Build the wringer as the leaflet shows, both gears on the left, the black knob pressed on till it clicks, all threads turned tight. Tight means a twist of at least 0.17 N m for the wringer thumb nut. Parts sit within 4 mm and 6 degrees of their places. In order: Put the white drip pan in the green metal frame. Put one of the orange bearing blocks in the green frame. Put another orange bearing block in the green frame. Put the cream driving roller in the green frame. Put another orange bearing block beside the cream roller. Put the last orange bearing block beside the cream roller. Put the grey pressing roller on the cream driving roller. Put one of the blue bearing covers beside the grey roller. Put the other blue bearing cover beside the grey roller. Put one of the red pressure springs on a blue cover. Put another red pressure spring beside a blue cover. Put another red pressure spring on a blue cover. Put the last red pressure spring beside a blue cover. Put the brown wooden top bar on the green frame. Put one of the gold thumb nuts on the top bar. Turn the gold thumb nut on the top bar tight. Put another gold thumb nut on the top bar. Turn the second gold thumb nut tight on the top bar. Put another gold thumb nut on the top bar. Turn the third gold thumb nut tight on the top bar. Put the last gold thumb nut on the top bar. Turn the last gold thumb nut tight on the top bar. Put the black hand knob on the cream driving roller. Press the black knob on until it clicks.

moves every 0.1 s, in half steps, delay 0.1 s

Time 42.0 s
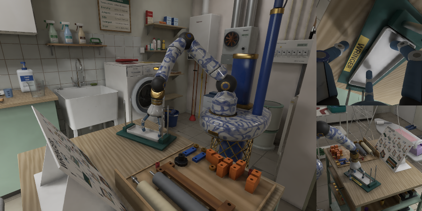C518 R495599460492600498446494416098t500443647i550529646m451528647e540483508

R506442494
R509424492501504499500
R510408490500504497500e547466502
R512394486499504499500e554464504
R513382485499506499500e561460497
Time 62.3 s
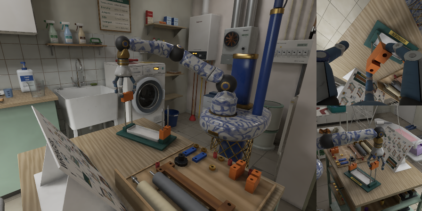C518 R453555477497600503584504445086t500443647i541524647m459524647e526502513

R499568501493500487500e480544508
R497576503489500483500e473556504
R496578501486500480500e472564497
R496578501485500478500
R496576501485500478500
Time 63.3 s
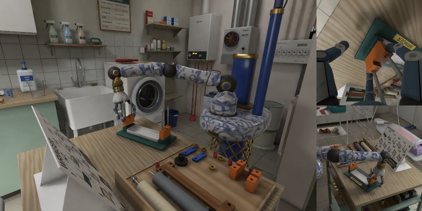C518 R453590477520597488581477447086t500443647i542525647m459525647e517526511

hold
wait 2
Ri489497499m511497499
Ri500500501m500500501
Rt500499500i501501500m499501500
Rt500498500i501501500m499501500
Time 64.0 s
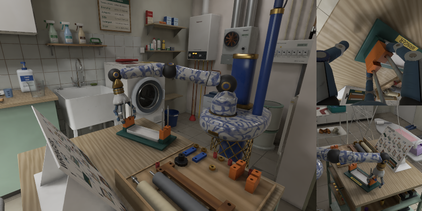C518 R453591477520597488581477447088t500443647i543525647m458525648e517526511

Rt500497500i501501500m499501500
Rt500498500i501501500m499501500
Rt500501500
R499498501t500503500
R499490501i502501500m498501500
R500476500t500502500i503502500m495502499
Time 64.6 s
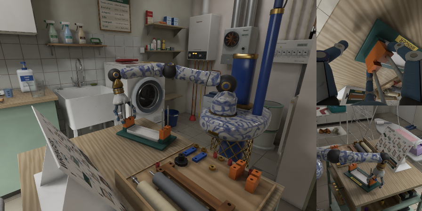C518 R452591477520597488581477447091t500442647i545527647m457526648e517526511

R501458499
R503442494t500501500i502501499
R504426490499498501500e503472492
R506410483497494503500
R512398472499492504500
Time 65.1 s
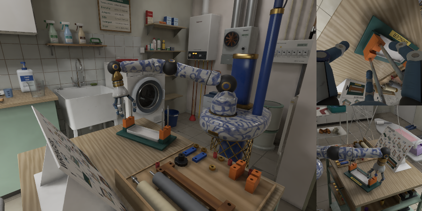C518 R453576475519597487582477448096t500444647i547528646m452528647e518519509

R518394455497490506500
R527422433494484508500
R537476406494474514500e513474504
R546516386494470517500m500499500e508486509
R548528379493470518500e503494500
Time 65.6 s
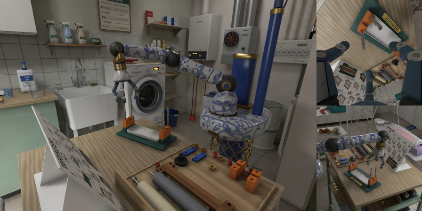C518 R460559457512598487591484463096t500444647i548528646m452528647e521508507

R546530381493470518500
R548530379493468518500
R548530379493468518500
R548530379493468518500e490506457
R546530381495470518500e488510447
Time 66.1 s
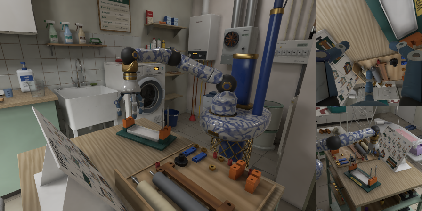C518 R472567425499599483600499491096t500444647i548528646m451528647e520508499

R548530379497470520500e490508438
R548530379497470520500e494506431
R546530381498470521500e497510422
R546530381498468521500e502512415
R548530379500468520500e507514410
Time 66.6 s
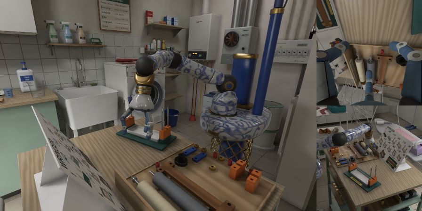C518 R483575392487597480597517520096t500444647i548528646m451528647e519510478

R548530379501470521500e513518404
R548530379501470521500e519522399
R545530382501472521500e526524400
R542528390502474520500e533526404
R537524403502476520500e536526413
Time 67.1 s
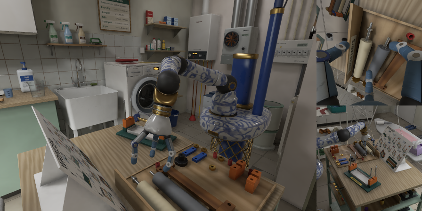C518 R495582360476594477583532546096t500444647i548528646m451528647e525516452

R531520417502480517500e537524426
R525516434501484513500e532520441
R518514449501488510500e526520455
R511508468501492507500
R504504487
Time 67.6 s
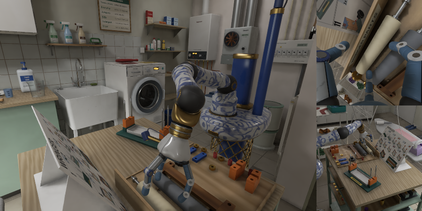C518 R502587342469592475570540559096t500444647i548528646m451528647e533522436

hold
hold
R500498500
hold
R500498500
hold
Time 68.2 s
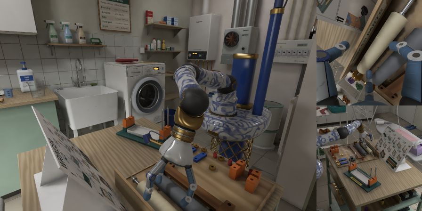C518 R503587341468591475570541559096t500444647i548528646m451528647e533522436

hold
Rt500521500i508504501m491505501
Rt500520502i507503501m493504501
Rt500519501i506503501m493504501
Rt500518500i506503501m494504500
Rt500518498i506503501m494504500
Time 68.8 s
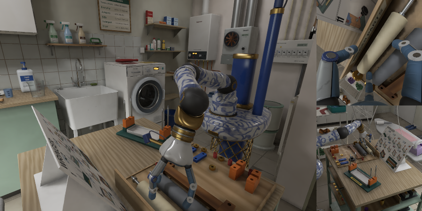C518 R503587341468591475570541559092t500467648i555532648m443532648e533522436

Ri506503500m494504500
Ri506504500m494504500
Ri506504500m494503500
Ri506504499m494503499
Ri506503499m493504498
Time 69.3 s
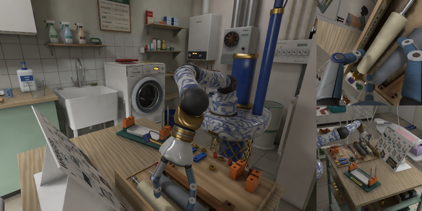C518 R503587341468591475570541559099t500481646i566538648m433539648e533522436

Ri507504498
hold
hold
hold
R497516497
R496534496
